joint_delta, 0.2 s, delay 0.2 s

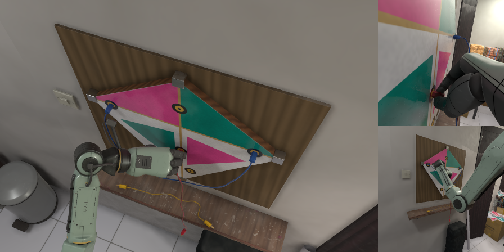R joints -1 21 116 -59 -92 74, 647 -185 1175, 53 -37 -76, -10 -92 38, 0, tips 19 46 147, 21 72 150, 9 54 76, -13 52 68. Torso joints 725. Camera 204 -341 2106, 50 14 -85, 26 -96 0

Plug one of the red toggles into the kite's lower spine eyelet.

R502508482512508505500t504526488i506469486m500500501r500500500
